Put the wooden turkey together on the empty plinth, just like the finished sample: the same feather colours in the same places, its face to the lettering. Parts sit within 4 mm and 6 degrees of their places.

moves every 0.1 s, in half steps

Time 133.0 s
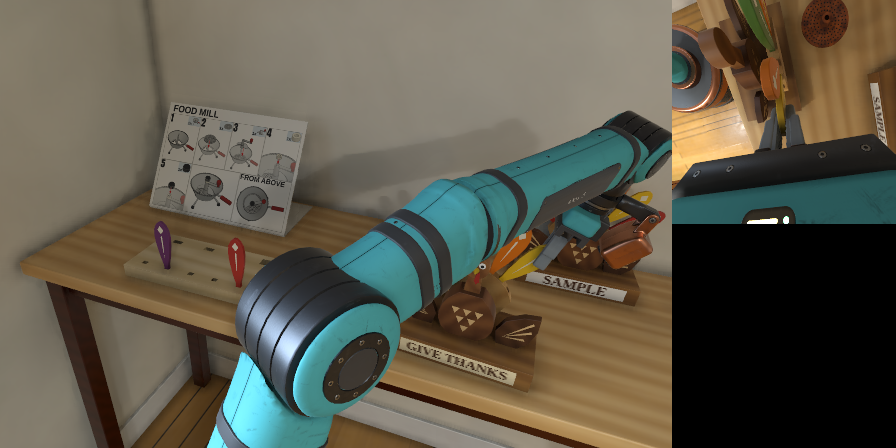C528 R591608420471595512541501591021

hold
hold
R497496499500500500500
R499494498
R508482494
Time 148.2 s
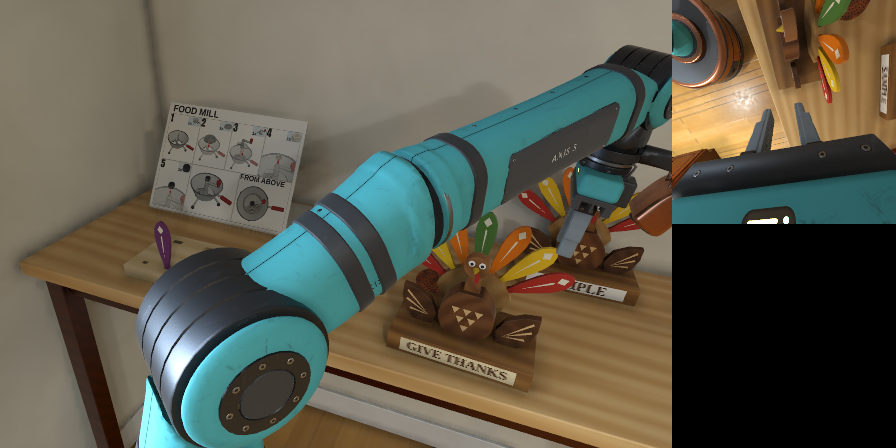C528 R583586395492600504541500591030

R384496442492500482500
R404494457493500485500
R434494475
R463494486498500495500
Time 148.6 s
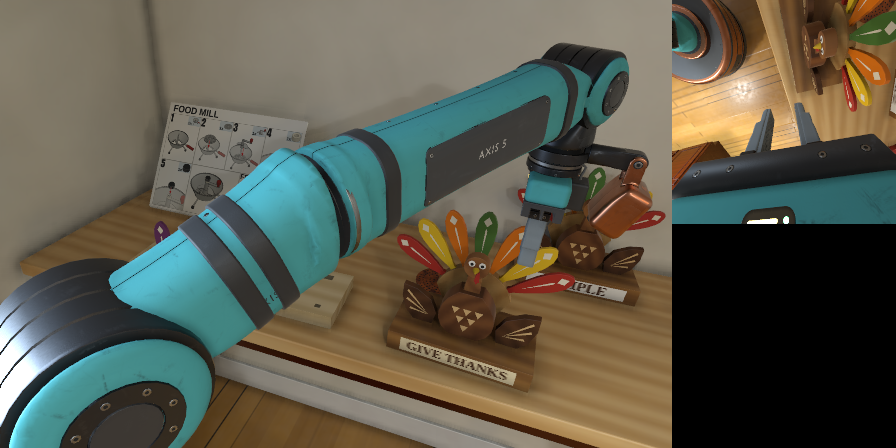C528 R568586388499600501541500591030

hold
hold
hold
hold
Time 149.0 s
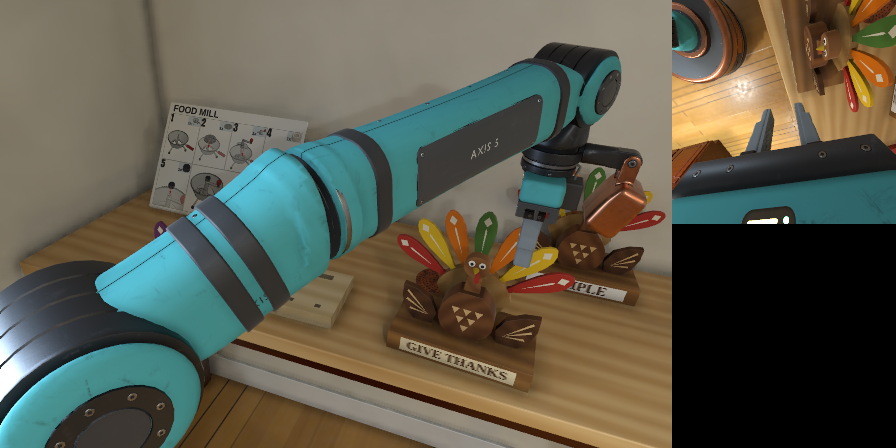C528 R567585388500600500541500591030

hold
hold
hold
hold
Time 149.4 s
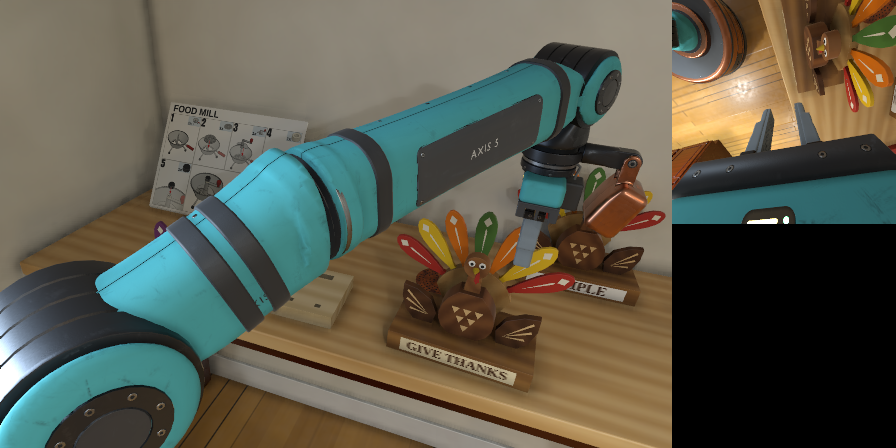C528 R567585388500600500541500591030

hold
hold
hold
hold
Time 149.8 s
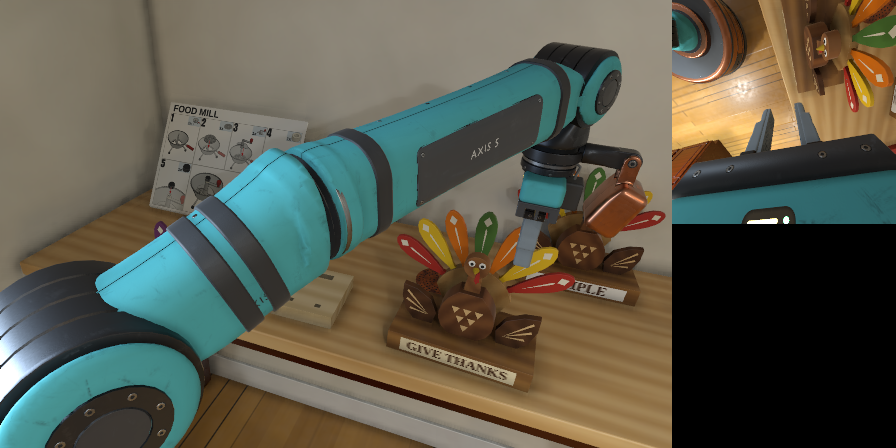C528 R567585388500600500541500591030

done
